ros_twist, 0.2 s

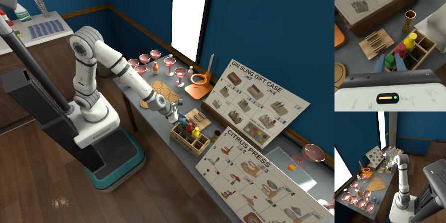R 417 -462 114, 55 -38 -74, -56 -83 0, 28. Base. Camera 9 -796 857, 40 47 -79, 77 -64 0

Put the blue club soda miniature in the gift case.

twist: {linear: {x: -0.015, y: 0.011, z: 0.083}, angular: {x: 0.00, y: 0.00, z: 0.00}}
gripper: {position: 0.028}
cmd_vel: {linear: {x: 0.000, y: 0.000}, angular: {z: 0.00}}
